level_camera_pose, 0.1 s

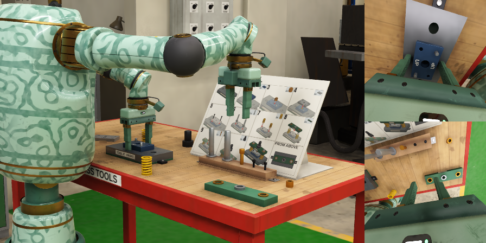R 149 245 1485, -1 100 0, 69 1 -73, 44. L -142 398 1783, 0 100 0, -73 0 -69, 72. Base. Camera 439, 0 18 98, 100 0 0
R537561621499600500569501427044 L465600696500600500427500431072 B500500500

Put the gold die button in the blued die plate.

R538562621499600500569501427044 L465599696499600500427500431072
